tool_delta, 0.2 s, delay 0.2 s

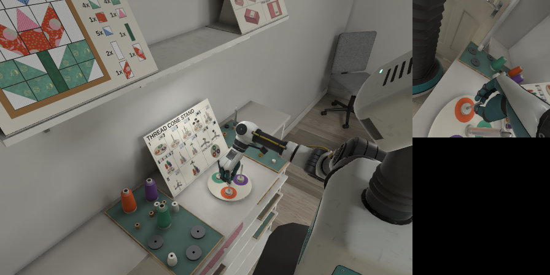R 107 840 813, 0 100 1, -75 0 -66, 6, tips 16 35 124, 24 56 125, 7 56 126, -10 41 61, -22 40 55. Base. Camera 941, 1 61 80, 100 -1 0

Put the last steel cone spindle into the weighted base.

R500500500500500500525t499489500i500514500m500514500r500499503l500500502 B500500500
